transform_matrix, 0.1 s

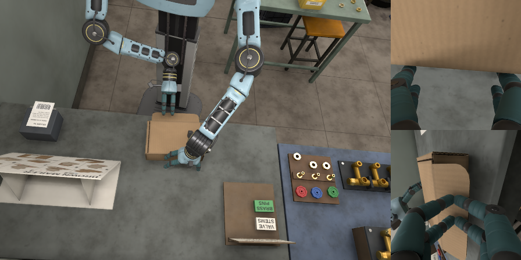R 364 72 64, 82 18 -54, -53 -12 -84, 0, tips 19 -9 129, 19 4 127, -19 4 127, -19 -8 129. L 568 188 54, 2 -17 -98, -22 96 -17, 112, tips 19 66 131, 19 -66 131, -19 -66 131, -19 66 131. Base. Camera 934 198 1062, -46 1 -89, -21 97 12
right matrix: 0.218 -0.532 0.818 0.364 -0.976 -0.116 0.184 0.072 -0.003 -0.839 -0.545 0.064; gripper: 0.000; thumb: 0.019 -0.009 0.129; index: 0.019 0.004 0.127; middle: -0.019 0.004 0.127; ring: -0.019 -0.008 0.129
left matrix: -0.974 -0.224 0.017 0.568 -0.224 0.959 -0.175 0.188 0.023 -0.174 -0.985 0.054; gripper: 0.112; thumb: 0.019 0.066 0.131; index: 0.019 -0.066 0.131; middle: -0.019 -0.066 0.131; ring: -0.019 0.066 0.131
base: 0.000 0.000 0.000

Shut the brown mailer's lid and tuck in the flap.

right matrix: 0.218 -0.444 0.869 0.359 -0.976 -0.096 0.196 0.071 -0.003 -0.891 -0.454 0.051; gripper: 0.005; thumb: 0.019 -0.011 0.130; index: 0.019 0.010 0.129; middle: -0.019 0.011 0.130; ring: -0.019 -0.011 0.130
left matrix: -0.974 -0.225 0.016 0.568 -0.224 0.959 -0.175 0.188 0.024 -0.174 -0.984 0.053
